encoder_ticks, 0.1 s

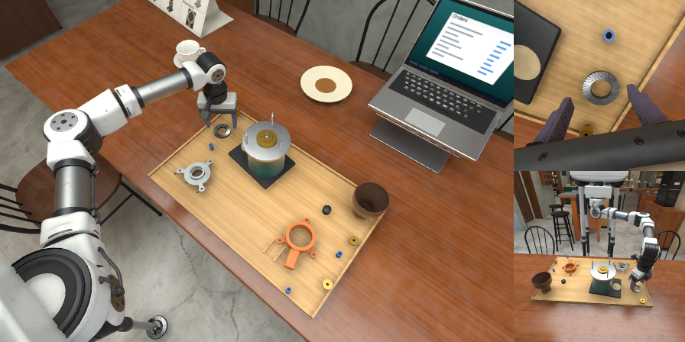R joints -64 90 94 80 89 86 128, 781 247 784, -1 -1 -100, -59 80 0, 76. Torso joints 557. Base. Camera 385 -250 1537, 38 34 -86, 64 -77 -2
1315,3072,3121,2956,3058,3026,3508,76,557,0,0,2048

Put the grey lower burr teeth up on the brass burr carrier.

1315,3067,3126,2953,3063,3020,3510,76,557,0,0,2048
